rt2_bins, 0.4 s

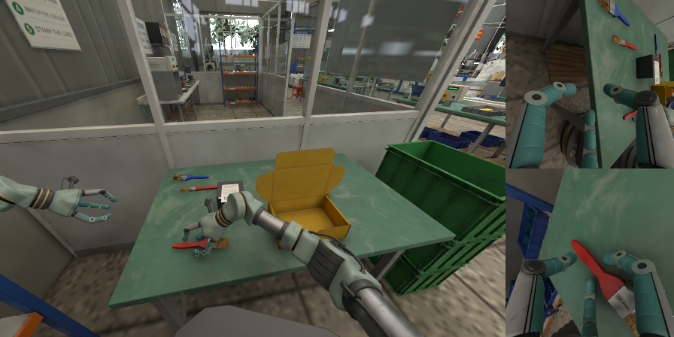R 428 292 24, -20 69 -69, 19 -67 -72, 46, tips 0 -31 147, 27 15 146, -27 16 146. L 457 640 96, 57 -43 -70, 56 -42 72, 48, tips 0 32 147, 28 -16 146, -28 -16 146. Base. Camera 113 21 563, 83 16 -54, 19 -98 0

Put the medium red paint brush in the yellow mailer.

0 129 126 124 128 128 128 228 128 137 128 118 123 128 138 123 128 128 128 128 128 128 128 168 128 128 128 128 128 128 128 128 128 128 128 128
